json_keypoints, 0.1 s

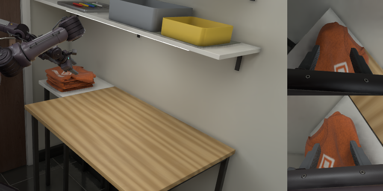R 595 -198 138, 79 -10 -60, -54 -57 -62, 59. L 669 -29 138, 71 -39 -58, 3 -82 58, 61. Base. Camera -885 -1226 722, 86 34 -37, 40 -91 10
{"right": {"points": [499.8, -185.3, 210.3, 616.4, -174.9, 162.9, 573.9, -220.3, 114.1]}, "left": {"points": [583.7, 17.3, 208.2, 670.3, -62.4, 161.6, 668.1, 3.7, 114.8]}, "base": [0.0, 0.0, 0.000]}

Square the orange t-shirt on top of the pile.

{"right": {"points": [512.4, -191.4, 211.4, 626.7, -176.8, 159.6, 587.4, -231.2, 117.8]}, "left": {"points": [598.2, 15.5, 209.0, 679.1, -68.6, 158.6, 685.6, 3.8, 117.5]}}
